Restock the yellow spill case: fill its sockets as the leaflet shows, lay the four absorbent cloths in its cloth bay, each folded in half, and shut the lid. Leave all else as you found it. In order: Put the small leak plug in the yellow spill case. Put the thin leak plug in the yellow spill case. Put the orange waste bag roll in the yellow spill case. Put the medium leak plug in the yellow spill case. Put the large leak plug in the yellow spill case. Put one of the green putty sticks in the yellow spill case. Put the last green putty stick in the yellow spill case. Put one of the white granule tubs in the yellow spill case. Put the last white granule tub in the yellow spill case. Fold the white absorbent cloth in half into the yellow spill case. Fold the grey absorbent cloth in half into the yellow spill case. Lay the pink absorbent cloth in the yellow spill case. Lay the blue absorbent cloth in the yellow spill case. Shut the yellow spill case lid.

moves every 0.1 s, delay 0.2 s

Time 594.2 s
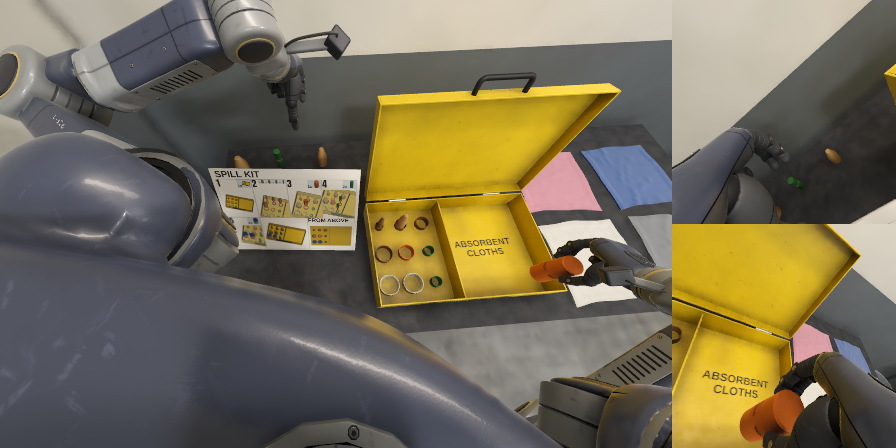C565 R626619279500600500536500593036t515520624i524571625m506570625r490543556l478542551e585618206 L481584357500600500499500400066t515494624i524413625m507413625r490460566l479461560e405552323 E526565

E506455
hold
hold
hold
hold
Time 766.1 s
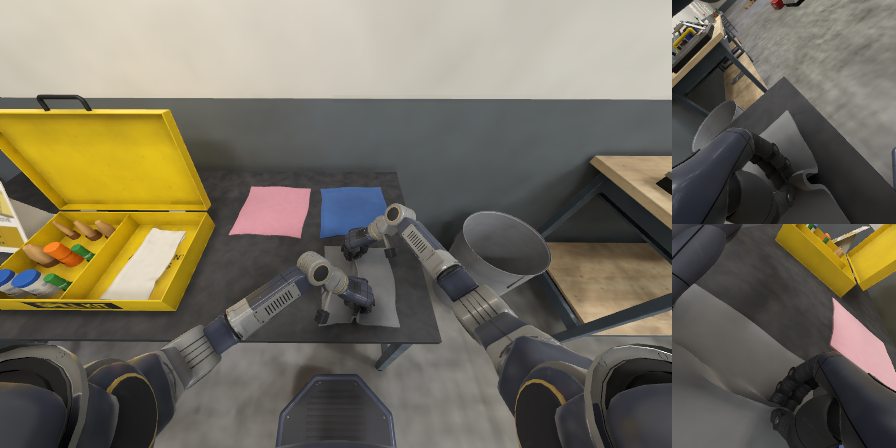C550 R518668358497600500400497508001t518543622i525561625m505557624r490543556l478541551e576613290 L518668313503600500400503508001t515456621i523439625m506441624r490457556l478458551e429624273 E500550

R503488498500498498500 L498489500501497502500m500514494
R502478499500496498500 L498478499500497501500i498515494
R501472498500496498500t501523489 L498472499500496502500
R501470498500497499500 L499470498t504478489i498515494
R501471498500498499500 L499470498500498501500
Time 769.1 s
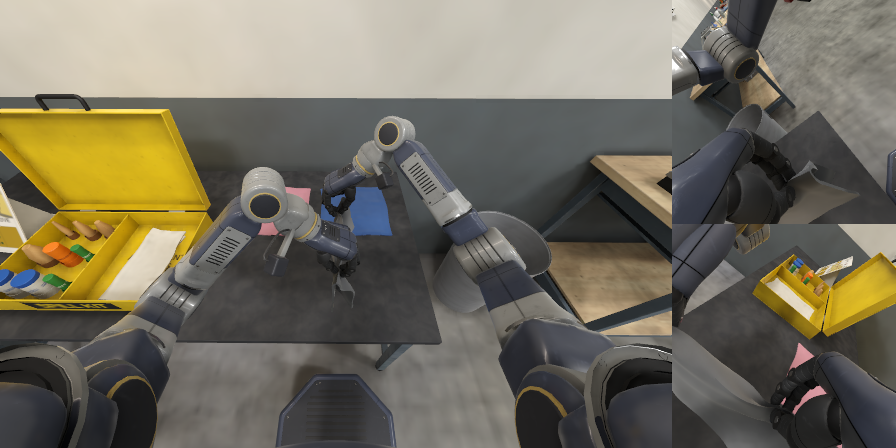C550 R504608357501600500400501501000t518543622i524560625m507556624r490543556l478541551e574590308 L502608312499600500400499501001t515457622i523440625m507442624r490457556l478458551e421605295 E500550

hold
hold
hold
hold
B500502500
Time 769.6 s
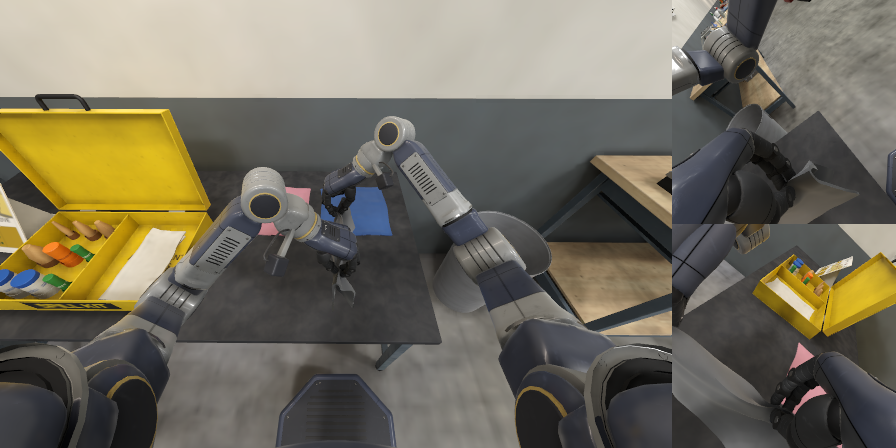C550 R504608357501600500400501501000t518543622i524560625m507556624r490543556l478541551e574590308 L502608312499600500400499501001t515457622i523440625m507442624r490457556l478458551e421605295 E500550

B501506500
B501512500
B502518500
B502524500
B503530499
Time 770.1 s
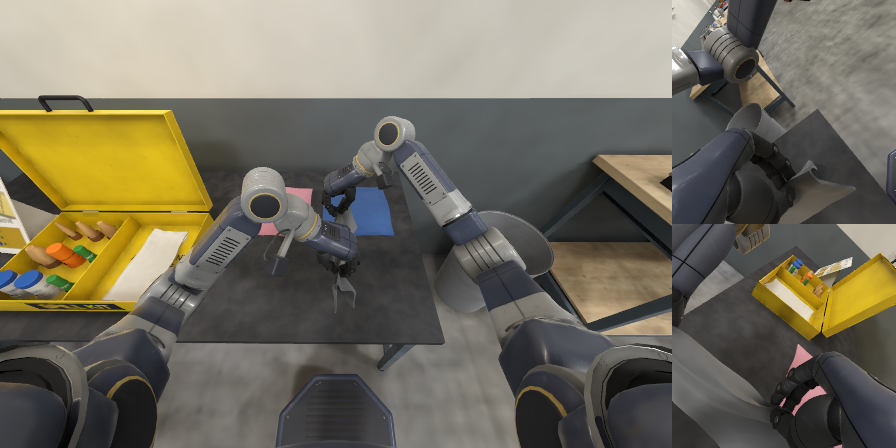C550 R503608357501600500400501501000t518543622i524560625m507556624r490543556l478541551e573590309 L502608312499600500400499501001t515457622i523440625m507442624r490457556l478458551e420605295 E500550

B503535499
B504540500
B504545500
B505549499
B505553499
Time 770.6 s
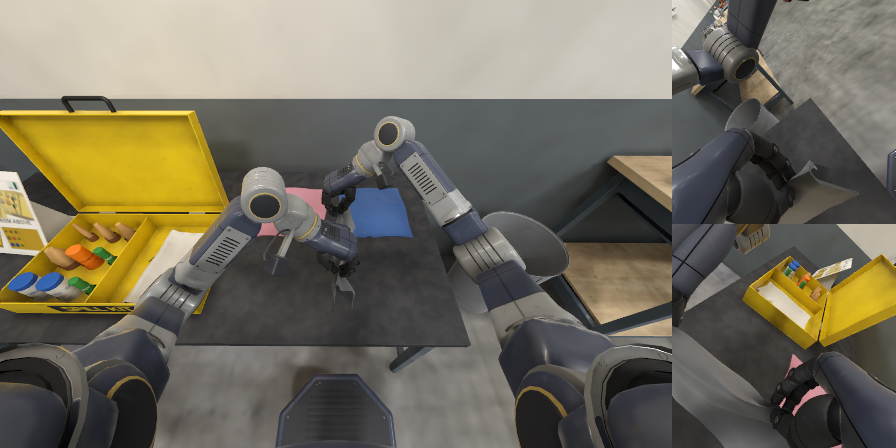C550 R504608357501600500400501501000t518543622i524560625m507556624r490543556l478541551e573590309 L502608312499600500400499501001t515457622i523440625m507442624r490457556l478458551e421605295 E500550

B506557500
B506560500
B506563499
B506565499
L499499498 B506567499
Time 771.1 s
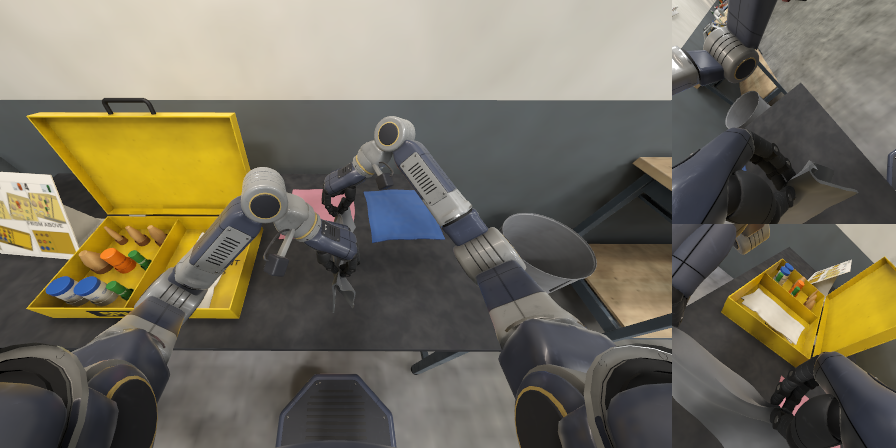C550 R504608357501600500400501501000t518543622i524560625m507556624r490543556l478541551e577590308 L502608312499600500400499501001t515457622i523440625m507442624r490457556l478458551e425605295 E500550

B507568499
B507569499
B507569500
B506569500
B506568499
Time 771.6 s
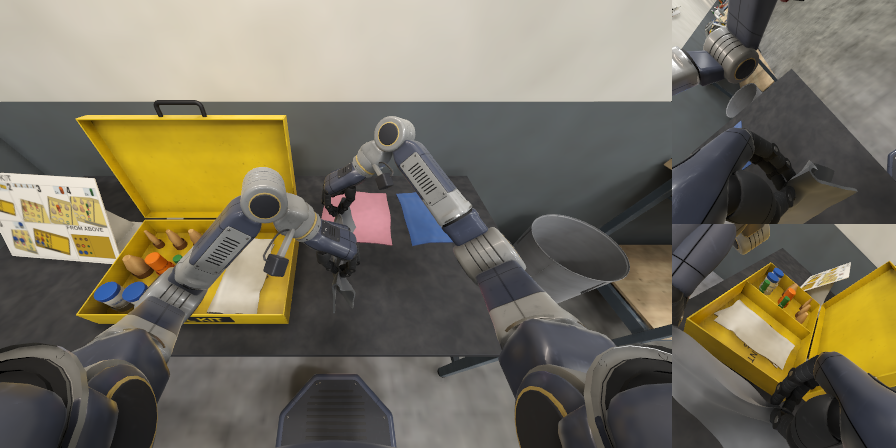C550 R504608357501600500400501501000t518543622i524560625m507556624r490543556l478541551e574590308 L502608312499600500400499501001t515457622i523440625m507442624r490457556l478458551e421605295 E500550

B507567499
B507565499
B506562499
B505559499
B505556500
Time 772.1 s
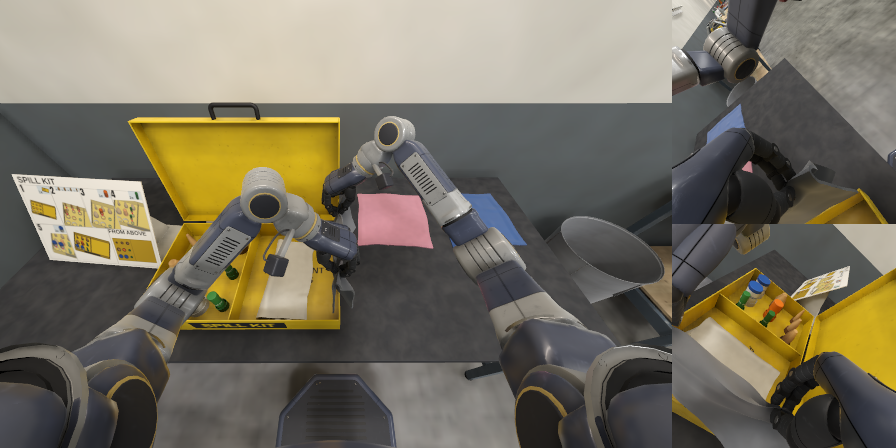C550 R504608357501600500400501501000t518543622i524560625m507556624r490543556l478541551e578590308 L502608312499600500400499501001t515457622i523440625m507442624r490457556l478458551e425605295 E500550

B505553500
B505549499
B504544499
B504539500
B504534500
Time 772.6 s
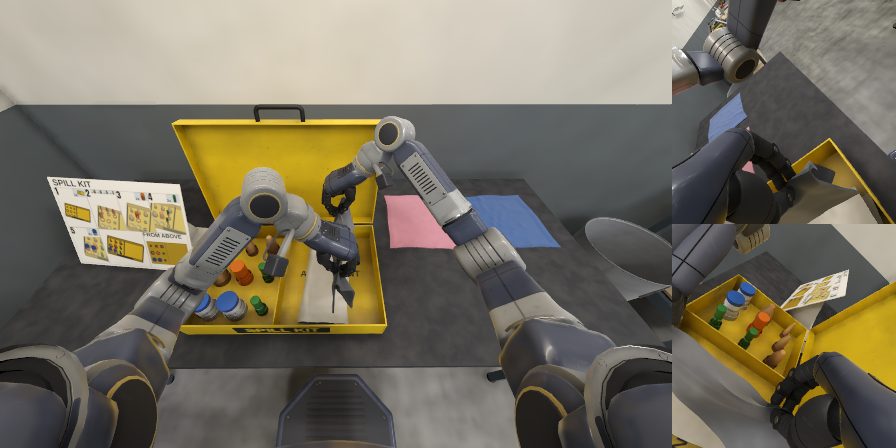C550 R504608357501600500400501501000t518543622i524560625m507556624r490543556l478541551e575590308 L502608312499600500400499501001t515457622i523440625m507442624r490457556l478458551e422605295 E500550

B503529499
B502523499
B501517500
R502499498 B501511500
B501505500
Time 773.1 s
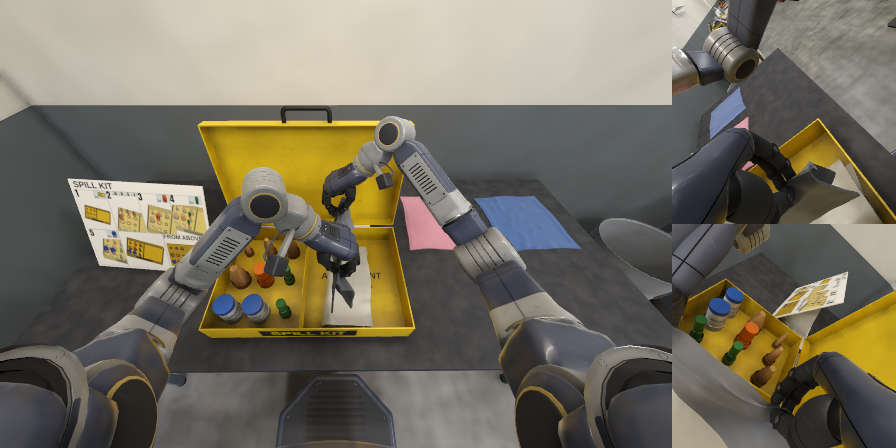C550 R504608357501600500400501501000t518543622i524560625m507556624r490543556l478541551e575590308 L502608312499600500400499501001t515457622i523440625m507442624r490457556l478458551e422605295 E500550

hold
hold
hold
hold
hold
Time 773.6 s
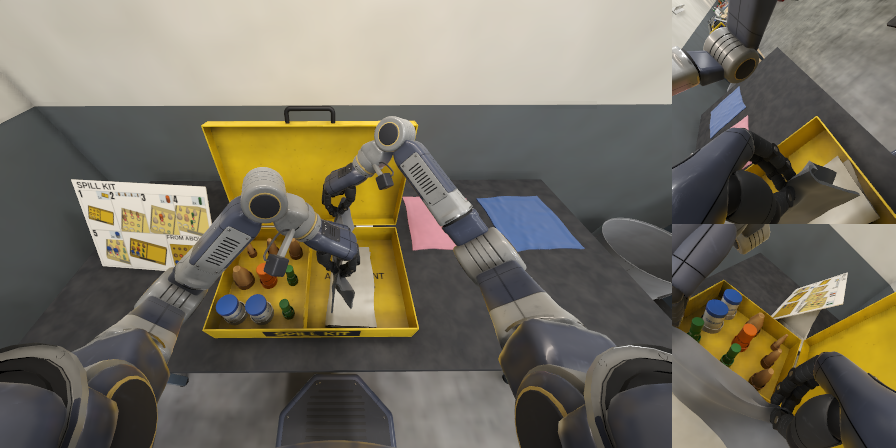C550 R504608357501600500400501501000t518543622i524560625m507556624r490543556l478541551e574590308 L502608312499600500400499501001t515457622i523440625m507442624r490457556l478458551e421605295 E500550

hold
hold
hold
hold
R496503499 L496504499
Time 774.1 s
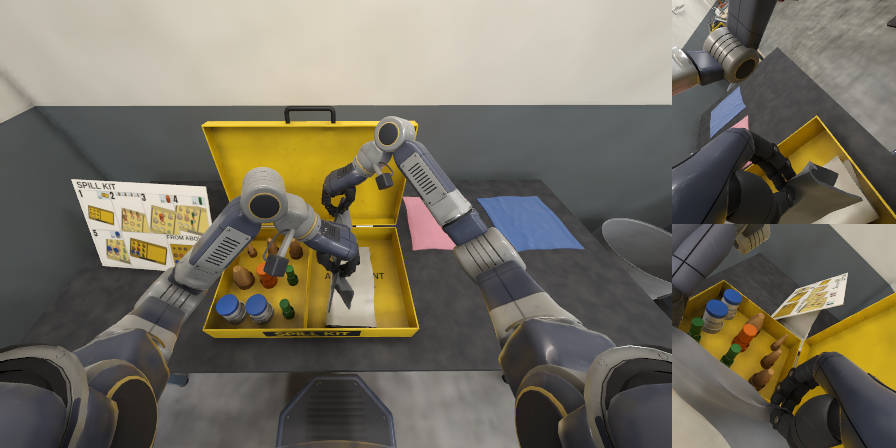C550 R504608357501600500400501501000t518543622i524560625m507556624r490543556l478541551e574590308 L502608312499600500400499501001t515457622i523440625m507442624r490457556l478458551e421605295 E500550

R490508498 L491508499
R485511498 L486511498
R483513499500499500500 L483514498
R482514498 L483515498500499499500
R482514498 L484515499
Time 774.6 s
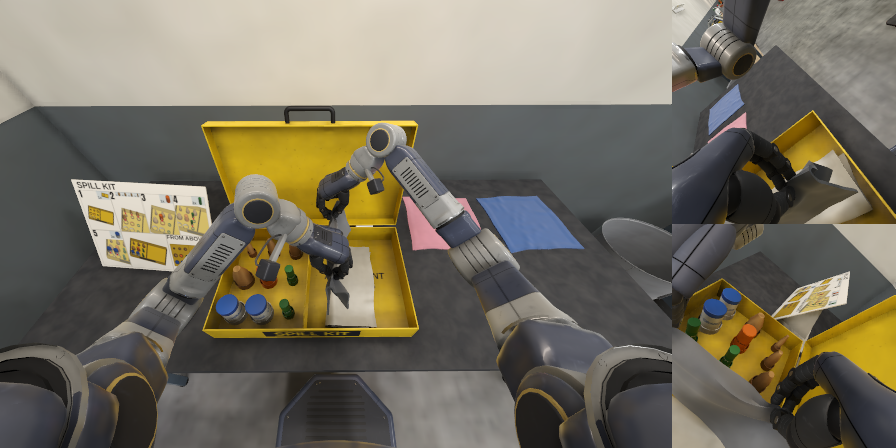C550 R498613357501600500400501501000t518543622i524560625m507556624r490543556l478541551e571592309 L496613312499600500400499501001t515457622i523440625m507442624r490457556l478458551e418610288 E500550

R482514499501500501500 L484515499
R483514499 L484516498
R485515498 L487517498
R488517498500499500500 L491518499
R495519499 L497519499
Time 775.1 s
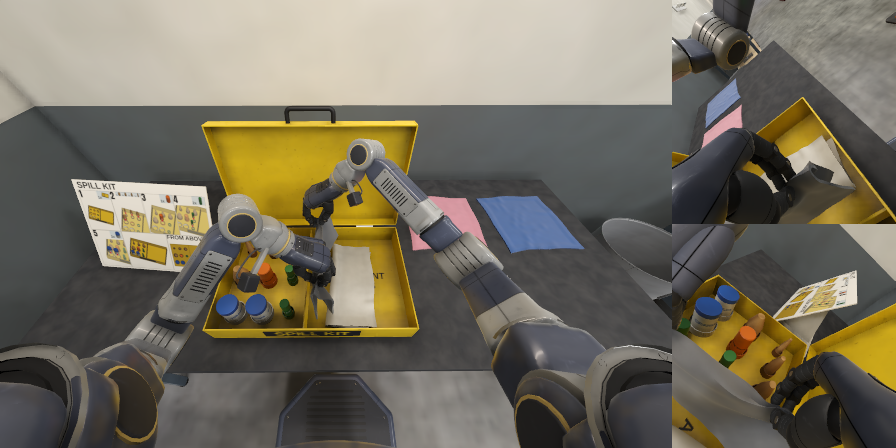C550 R488621357500600500400500500000t518543622i524560625m507556624r490543556l478541551e565595308 L488622312500600500400500500001t515457622i523440625m507442624r490457556l478458551e416617275 E500550

R500520499 L502520500
R506519499501500501500 L508518499500499501500
R512516499501500502500 L513514499500500502500
R517511499500500503500e513507492 L518510499500500503500e503498509
R521508499500500503500 L522507499501500503500e504496514
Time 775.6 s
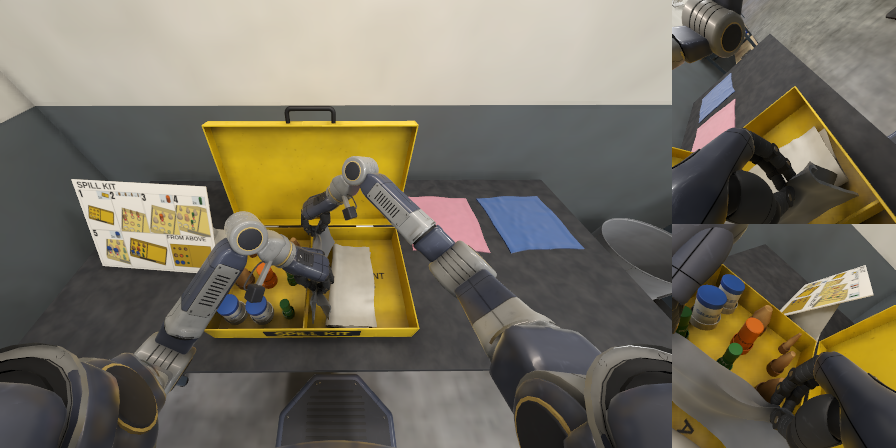C550 R488631357500600500400500499000t518543622i524560625m507556624r490543556l478541551e564598306 L489632312499600500400499499001t515457622i523440625m507442624r490457556l478458551e418621269 E500550

R523506499500500503500 L523506499501500503500e507496516
R523506499500500503500 L523507499500500503500e508497516
R522507499500500503500 L522508499500500502500e509497515
R521510499500500503500 L520510499500499502500
R520512499500500502500 L519511499500500503500
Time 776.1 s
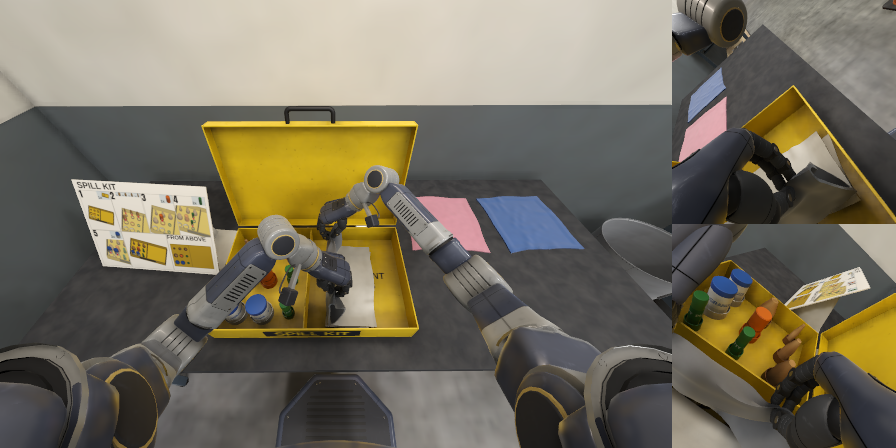C550 R501636357493600500400493499000t518543622i524560626m507556624r490543556l478541551e573604299 L502637312493600500400493500001t515457622i523440625m507442624r490457556l478458551e423619278 E500550

R520513499500500502500 L518513499501500503500
R520513500500500503500 L519513499501500502500m499513494
R519514499 L519513499500500502500
R518514499500500502500 L518513499500500502500
R519513499500500503500 L518513499500500502500t504477489
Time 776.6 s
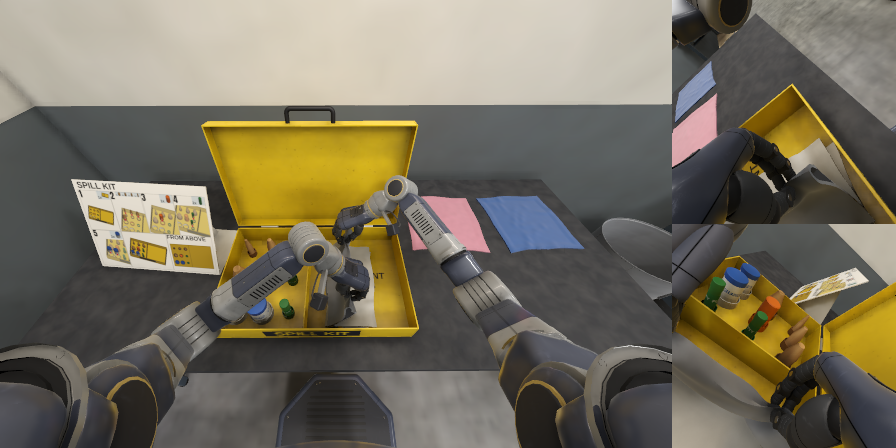C550 R511644357488599500401488499000t518543622i524560626m507556624r490543556l478541551e577609293 L512644312487599500401487500001t515457622i523440625m507442624r490457556l478458551e429618284 E500550

R519513499500500503500 L519513499501500502500
R519513499500500502500 L519513499501500502500
R519513499500500502500 L519513499500499502500i498515495
R520513499500500502500 L519512500500499502500
R519513499500500502500 L518512499500500502500m499514493
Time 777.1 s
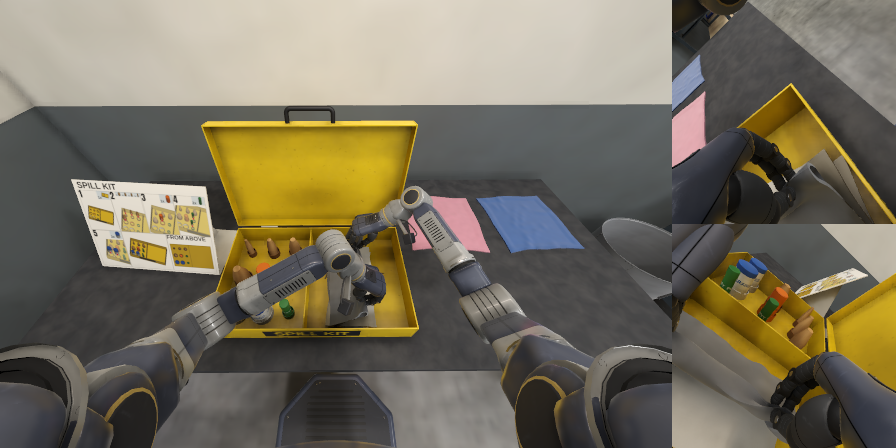C550 R522652357483599500401483499000t518544622i524560626m507557625r490543556l478541551e579612289 L522652312483598500402483499001t515457622i523440625m507442625r490457556l478458551e436617289 E500550

R518512499500500502500 L517512499t504476488i498515494
R514509499500500502500 L514510499501500501500
R509505499 L509506499501500501500i497515494
R503502499 L503502499
R500500499 L500500499500500500500
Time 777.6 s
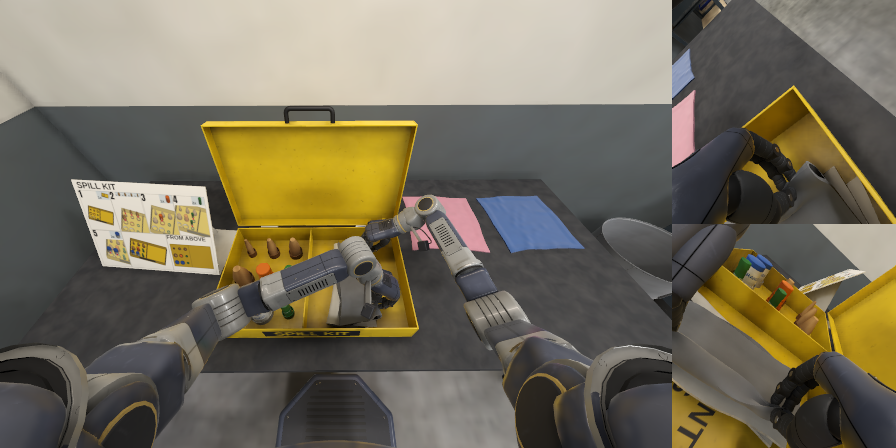C550 R530657357479598500402479499000t518544622i524560626m507557625r490543556l478541551e581613286 L531658312479598500402479499001t516458622i524441625m508442625r490457556l478458551e443615292 E500550

hold
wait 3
L499499499
R499499500 L498499499
hold
R499499499
